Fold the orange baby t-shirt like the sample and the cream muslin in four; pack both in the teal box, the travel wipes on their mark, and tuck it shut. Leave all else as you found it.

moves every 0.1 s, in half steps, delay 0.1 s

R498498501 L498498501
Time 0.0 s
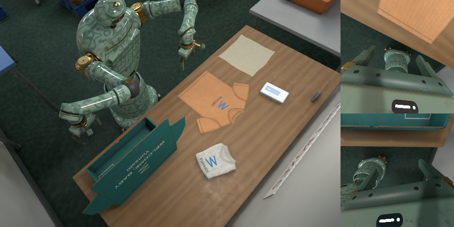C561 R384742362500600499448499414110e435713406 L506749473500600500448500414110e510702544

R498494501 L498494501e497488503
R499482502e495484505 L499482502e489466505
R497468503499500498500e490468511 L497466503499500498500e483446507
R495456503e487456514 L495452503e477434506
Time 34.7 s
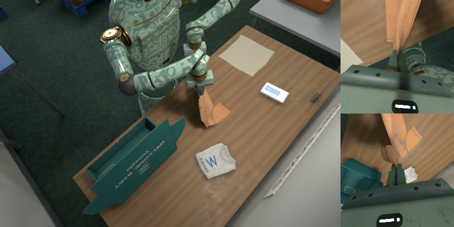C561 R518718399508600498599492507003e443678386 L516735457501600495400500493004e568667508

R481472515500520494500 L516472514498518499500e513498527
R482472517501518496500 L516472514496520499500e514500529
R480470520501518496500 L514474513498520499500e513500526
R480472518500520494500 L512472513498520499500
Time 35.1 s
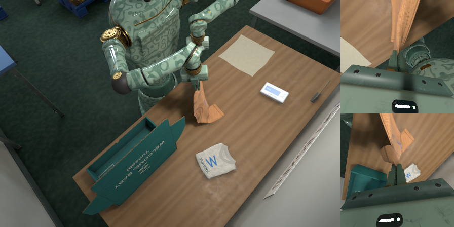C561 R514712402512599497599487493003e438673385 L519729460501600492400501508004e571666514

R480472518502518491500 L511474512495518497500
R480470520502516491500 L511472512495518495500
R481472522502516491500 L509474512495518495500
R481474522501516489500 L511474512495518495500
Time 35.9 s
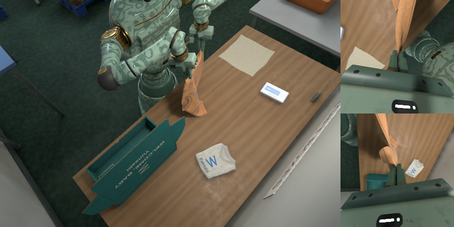C561 R505701410525597494591475468003e427665385 L525717465503599484406508535004e574664525

R477474525502516491500 L511474510492520494500
R476476527503516489500 L509474510495518495500
R476476527503516489500 L506476509495518495500
R476474527503516489500 L506476507495518495500
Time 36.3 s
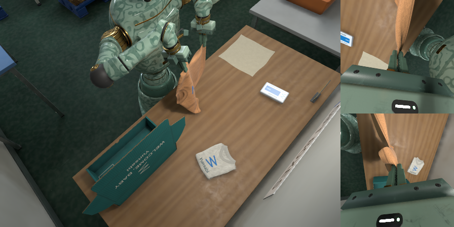C561 R500695415531595492585469457003e421661385 L527712467504598478413514547004e575663530

R474474527504516491500 L508476508495518495500
R474476527504516491500 L506476509495518495500
R474476527501516489500 L504476507495518495500
R475476529501516489500 L505476505492518494500
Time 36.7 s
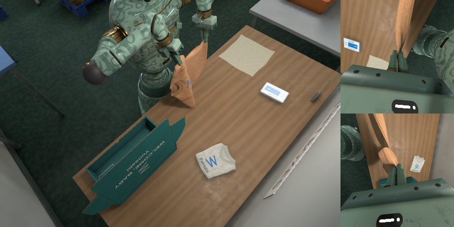C561 R495690421537592490576463446003e416657387 L528707469504596474421519558004e575663535

R477478529502514491500 L505480505495516495500
R479482524502512493500 L503482505495514497500
R484486517502508493500 L503486503495510497500
R488490511501506496500 L501490502497508497500
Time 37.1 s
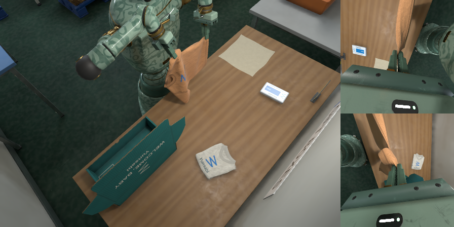C561 R490686427542590487567459438003e411652389 L530702470503595469429524566004e576664538

hold
hold
R501500502
hold
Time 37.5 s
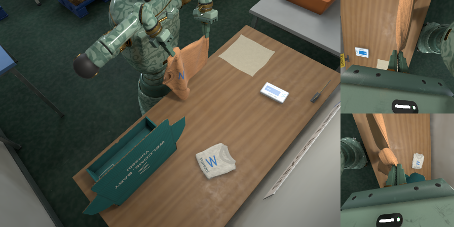C561 R489685428544589486565458436003e410651390 L530701470504595468432526568004e576664539

hold
hold
hold
hold
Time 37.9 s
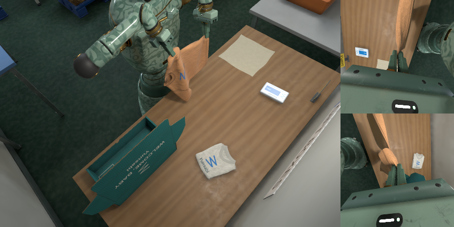C561 R489685428544589486565458436003e410651390 L530701470504595468432526568004e576664539

hold
hold
hold
hold
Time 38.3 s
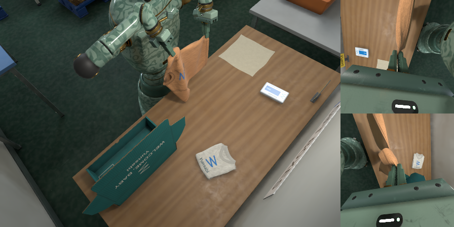C561 R489685428544589486565458436003e410651390 L530701470504595468431526568004e576663539

hold
hold
hold
hold
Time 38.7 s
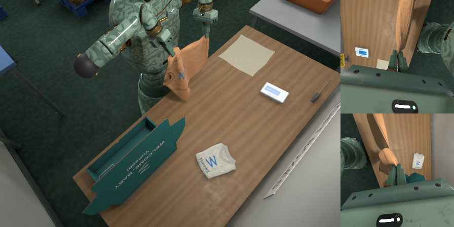C561 R489685428544589486565458436003e410651390 L530701470504595468431526568004e576664539

hold
hold
hold
hold
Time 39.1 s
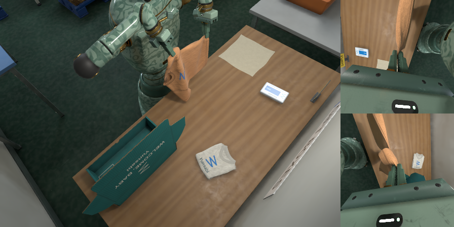C561 R489685428544589486565458436003e410651390 L530701470504595468431526568004e576664539

hold
hold
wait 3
R501504498 L502504499
R503508497 L503510497
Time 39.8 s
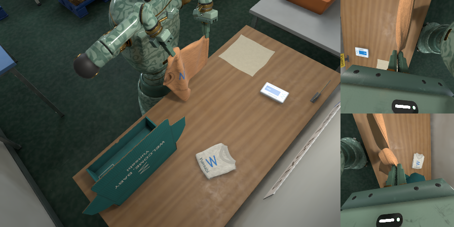C561 R489685428544589486565458436003e410651390 L530701470504595468432526568004e576664539

R507516494501502502500 L506516492502500501500
R510520491501502504500 L510520489504500501500
R512526489501502504500 L512526489
R513528486501502504500 L513530488504498499500
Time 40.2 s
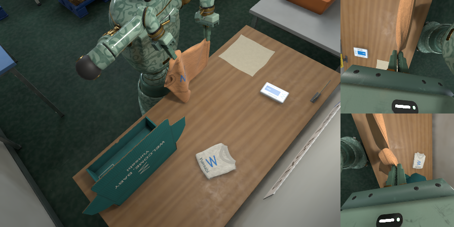C561 R491689427542590486565460435003e412653389 L532705468503595470431524569004e577666538

R513530486501502504500 L513530486504498501500
R513530486502502506500 L513530486504500501500
R513530486502500506500 L515530486504500499500
R515528486502500506500 L515528486504500499500
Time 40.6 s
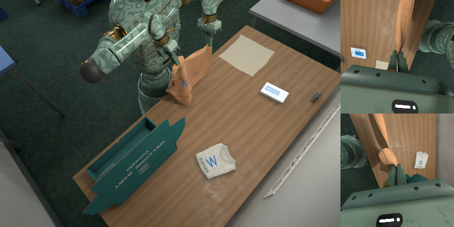C561 R493695423538592487566463434003e415656387 L535712465503596473431522569004e578670535

R515528486502502508500 L513528486504500501500
R513528486502502508500 L515528486504500501500
R515530486502502508500 L515530486506498498500
R514530484502502506500 L514528484506498498500
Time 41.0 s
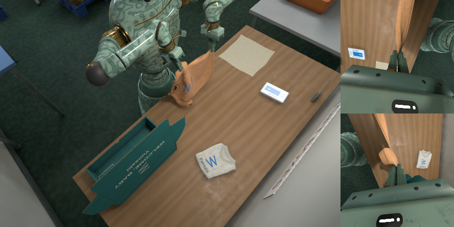C561 R497702420533594488567468433003e419659386 L538719462503597476431519569004e578675533

R514528484502502506500 L514528484506500500500
R513528486502502508500 L515528486504500501500
R515528486502500508500 L515528486504500499500
R515528486502500508500 L515528486504500499500
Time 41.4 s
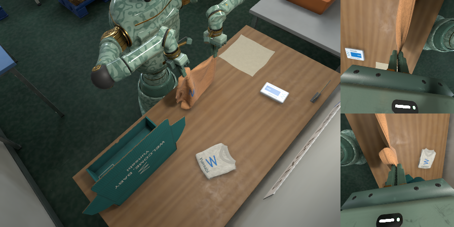C561 R500708417527596489568473432003e423662385 L541725458503598481430516570004e578678529

R514528484502502508500 L514528484506498498500
R514528484502502506500 L514526484506498500500
R516528483502502506500 L514528484504500501500
R516526483502502506500 L517528485504500499500e499528488
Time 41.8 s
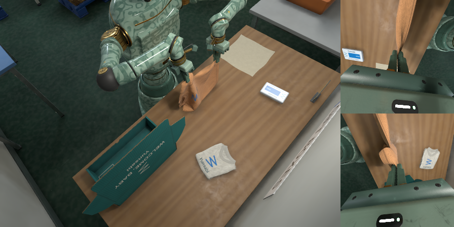C561 R504715413522597490569477431003e427666384 L545731455503599485430513570004e578682526

R513524486502500508500 L515524486504500499500e496522485
R512520489502500506500 L511520487504500499500
R508514492501502504500 L508514492
R507510494 L505510495502500499500
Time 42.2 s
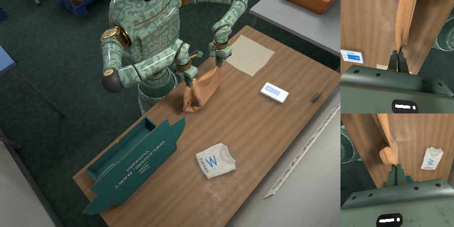C561 R506719411518598491570481431003e431669384 L547736452503599488430511570004e577686523

L503504497
hold
hold
hold
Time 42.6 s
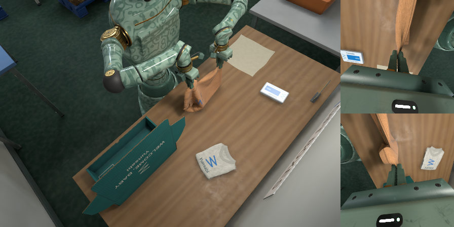C561 R507721410517598491569482430003e432669384 L548738451504599489430510570004e577687522

hold
R500500500501500502500
hold
hold
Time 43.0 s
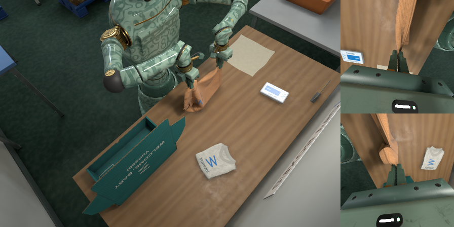C561 R508721410516598491569483430003e432669384 L548738451504599489430510570004e577687522

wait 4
R503500497 L503500497
R508502492 L508502492
R512506484 L515506486499498498500
R517510479499500502500 L522508480501498496500
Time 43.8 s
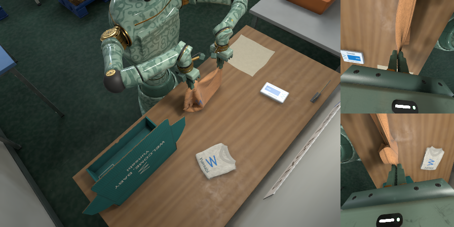C561 R508721409516598492570483430003e433670384 L549738450504599489430510570004e577687522

R523512475497500503500 L524512475501500496500
R526514474497500503500 L526514473501500496500
R528516472497500503500 L528514472501500496500
R528516472497500503500 L528514472498500494500
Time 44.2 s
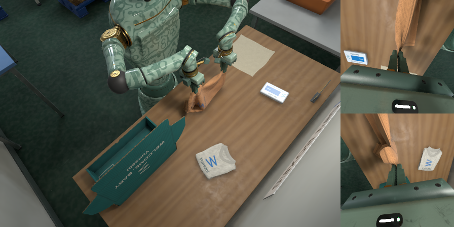C561 R513724404514599490570483431003e437672385 L554740445506599490429512570004e576689518

R526516473497500503500 L526516474
R526516474 L526516474499498496500
R526518473 L526518474
R526520473 L526518474499500496500
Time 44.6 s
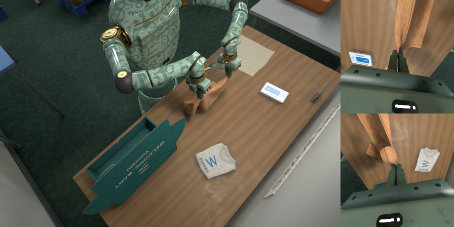C561 R519728398512599488570484431003e442675386 L560744439509599490429514570004e574692514

R524520475 L524518475
R524522475 L524520475498500499500
R524522475 L523522475498500499500
R524522475 L523522475497500497500
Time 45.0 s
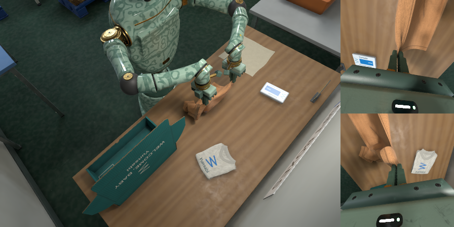C561 R525733392512599489571483431003e446679387 L566749434510599490430515569004e572695511

R522520480 L521522478
R518518483 L518518483498500499500
R513514486 L513514488498500499500
R508510492 L508510490
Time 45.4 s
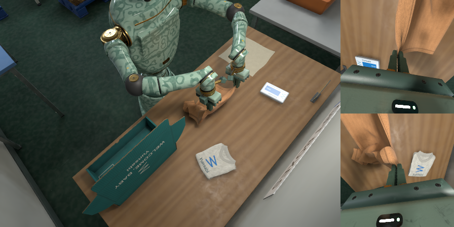C561 R530737387512599489570483431003e450683388 L571754429512599489430516569004e570698507

R503504495 L505502495
hold
hold
hold
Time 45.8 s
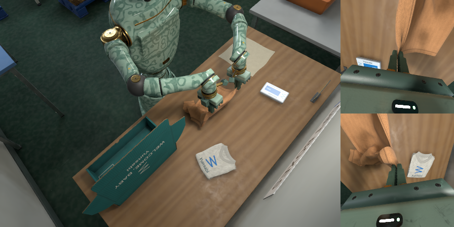C561 R531739386512599488570483431003e451684389 L572755428512599488430517569004e569699506

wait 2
R504502499498500501500 L502502499498500499500
R507506496498500499500 L504506499
R513510493497502497500 L508512498497500497500
R516514490495502495500 L509516496495500495500
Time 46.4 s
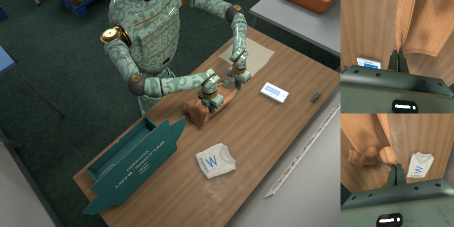C561 R532740385513598487570482431003e452685389 L573756427513598487430518569004e569700507

R520518489494500493500 L514518496494500493500
R522520490492500494500 L515520496494502493500
R524520490492500494500 L517520495494502491500
R525520491492500494500 L518520497492500492500
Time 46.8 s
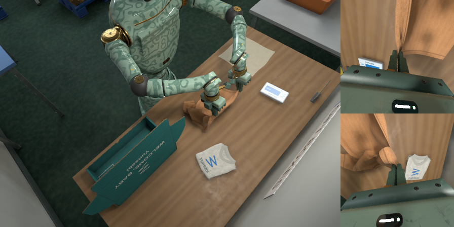C561 R537743383516597483569477432003e454687390 L576760426517597483431524568004e569703508

R525520491492500492500 L518520499492500494500
R523520494492500492500 L519520501492500494500
R522520496494500493500 L519520501494500493500
R522520496494502493500 L519520501494500493500
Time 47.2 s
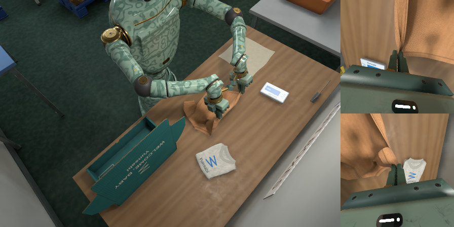C561 R542748381521595478568469433003e457691392 L580765426522595478433531567004e570706510

R524520498494500493500 L519520503494500493500
R525522500495500495500 L520520505494500493500
R525520502495500495500 L522520505495500495500
R525520502495500495500 L522520507495500495500
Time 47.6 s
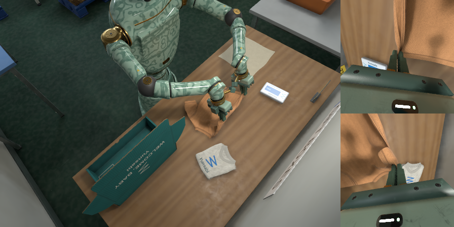C561 R547753380525593474566464434003e461694395 L584769427526593474434537566004e570709512

R526520506495500495500 L523518508495500495500
R525518508495500495500 L523516510495500495500
R524516512497500495500 L522512513
R522514515 L521508515497500497500
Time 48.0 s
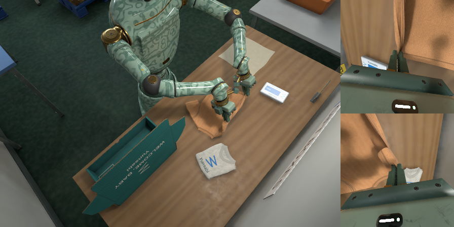C561 R553758381528592471565460436003e465697398 L589773428529591471435541564004e570712515

R524510519498500499500 L523508517
R524508519 L524508519
R522508519 L522504521
R517506518 L517502518
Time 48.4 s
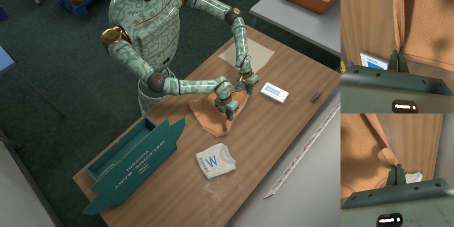C561 R558761385529591470565458436003e470699403 L594776432530590470436543564004e572713519

R512504515 L514502515
R509502510 L509500510
L503500505
hold
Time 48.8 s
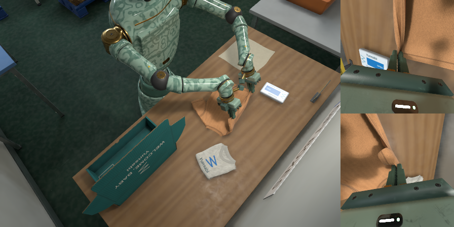C561 R561762388529591470565458436003e473700407 L598776435530590470436543564004e572713522

L501498502
hold
L500498500
R495500503499500498500
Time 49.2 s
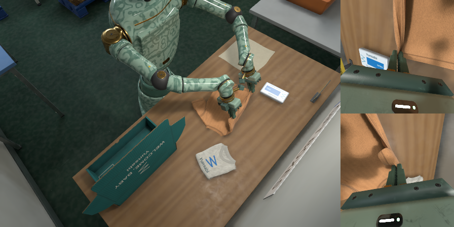C561 R562762388529591470565458436003e473700407 L598776435530590470436543564004e573713522

R491502504499498498500 L498498501499498498500
R487504507499496498500e485494481 L496498501497496497500
R482506511497496497500 L497500503495494495500
R478510512497494497500 L497500503495494495500
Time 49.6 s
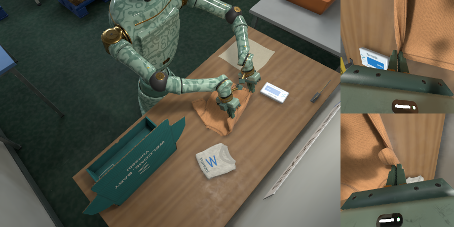C561 R560762389531590470565457437003e471700404 L598776435532590469436544562004e573713522

R479512514499494496500 L496498501497494495500
R479514514498494494500 L496498501497494495500
R481516513497494495500 L497500503494494493500
R483520513495492495500 L495500505494492493500
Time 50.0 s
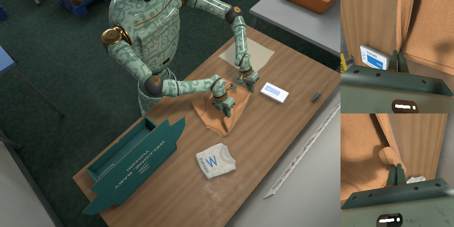C561 R556765392535589470566454441003e465701399 L597776435537587468435548558004e573714523

R485520514495492495500 L495500505494492493500
R485522514497492495500 L495500503494492493500
R486522510497492495500 L495500503494492491500
R488524509494492493500 L495500505494492491500
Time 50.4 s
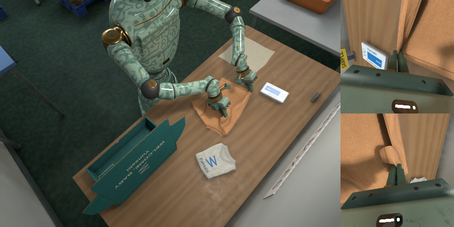C561 R552770394540586469567449446003e461703396 L596776436543584467434554552004e573716525

R490522509494492493500 L495500505494492491500
R492520508497492495500 L495500505494492491500
R493518506497492495500 L495500503494492491500
R495514503497494497500 L497500503
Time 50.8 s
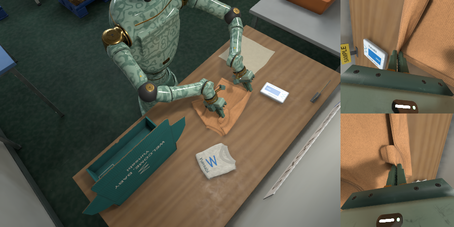C561 R550775396545583469568445452003e458707395 L595777437550579465435561545004e572718526

R497510503499496496500 L497500503497496497500
R499504502499498498500
hold
hold
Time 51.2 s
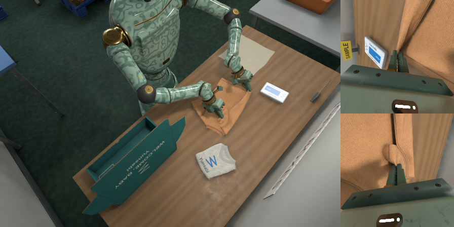C561 R549777397548582469568443455003e456709394 L595777437554577465435564542004e572719527

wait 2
R500498500498500501500 L497500503
L491500506499502498500
L491500506
R498496501500500500511 L493498504500500500510
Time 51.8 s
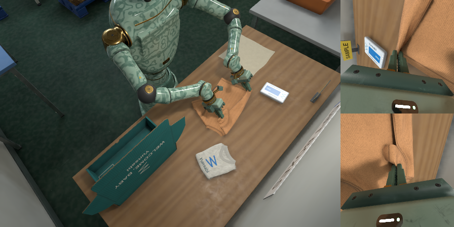C561 R550777397548582469569443455003e456709395 L594777438554577465436564542004e572719527

R498494501 L494496502
R498494501500500500512 L497496503500500500514
R497494503 L497494503
R495494503 L495494503
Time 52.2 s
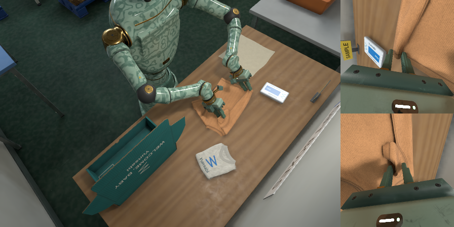C561 R549776397548582469569443455026e456708394 L593777439554577465436564542023e572719528

R493494504 L493494504
R491494506 L489496507
R486492510 L484496510
R479488514501500502504 L479492516500500500505e504492509
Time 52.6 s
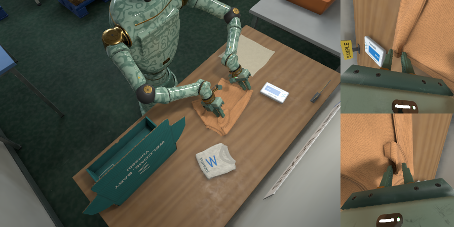C561 R548775398548582469569443455026e455708394 L591776439554577465436564542023e572719529

R472482520503500505500 L472486520503500505500
R467474523506500509506 L467478523507500511506
R462466527510500516500 L460470527513500517500
R458460530514500521507 L456460530517500525504
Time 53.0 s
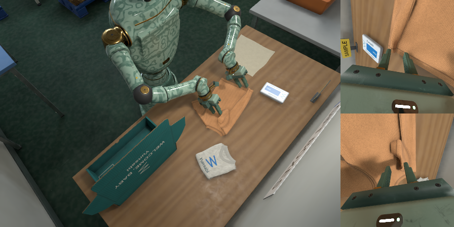C561 R542772401545584470571446454036e452705391 L586773443551579467434561543034e573717531

R454456531517500526500e497448490 L452454531520500528500
R451458534518500528503 L452454531520500528500
R451464534518500528500 L454460531520500528500
R452470531518500528500 L458464530518500528500
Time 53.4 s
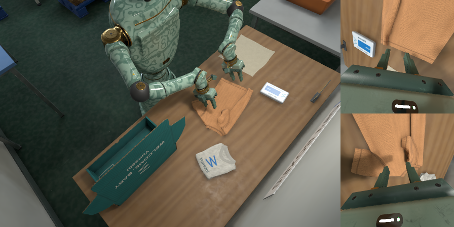C561 R533763408529594480579465449046e451695389 L576764450535591477424542550038e576710531

R460476527516500523500 L465472524517500526500
R469484523513500517500 L474482517516500523503
R483492513507500511500 L484492508510500514500
L495496503503500505500
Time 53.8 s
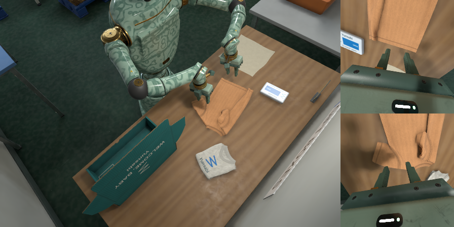C561 R524758413514599491583484447046e451690389 L569758455517598489418521554041e577704530

hold
hold
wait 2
R496504507502500501500 L497504503502500501500
R491508515503500503500 L491508506503500505500
